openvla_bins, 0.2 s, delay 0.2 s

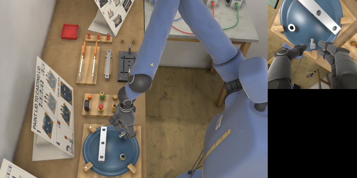R -46 194 1492, -7 64 77, -56 -66 50, 34, tips 0 -29 177, 15 28 178, -15 28 178. Base. Camera 1389, 7 -63 -77

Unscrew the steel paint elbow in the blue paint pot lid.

129 128 128 123 175 185 57 128 128 128 128 128 128 128 128 128 128 128 128
